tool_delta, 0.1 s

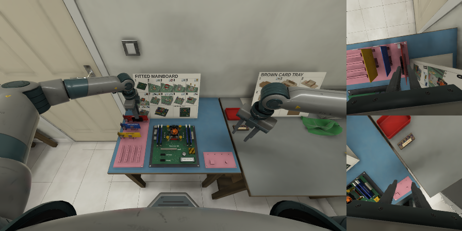R 330 546 305, 0 100 0, 71 0 -71, 50. L -234 643 504, 0 100 0, 0 0 100, 22. Base. Head 0 52. Camera 719, 0 79 61, 100 0 0

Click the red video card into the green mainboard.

R500500500 L500500506500500500500
